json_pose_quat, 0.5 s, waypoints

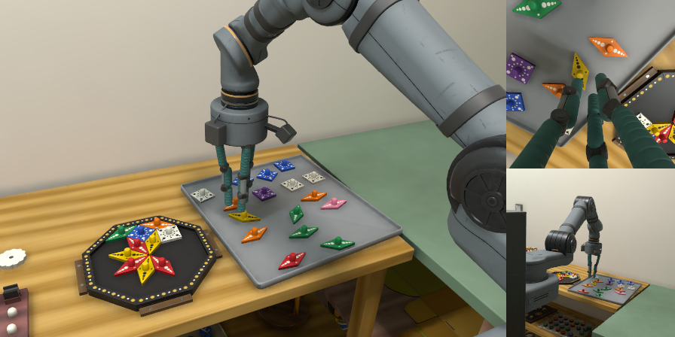R 651 88 58, -1 0 -100, -100 6 1, 22. Base. Camera -10 365 535, 79 -37 -49, -41 -91 3
{"arm": {"position": [0.651, 0.088, 0.058], "rotation": [0.000, 0.686, -0.727, -0.003], "gripper": 0.022}, "base": [0.000, 0.000, 0.000]}

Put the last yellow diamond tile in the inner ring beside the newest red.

{"arm": {"position": [0.659, 0.073, 0.045], "rotation": [-0.001, 0.707, -0.707, 0.001]}}
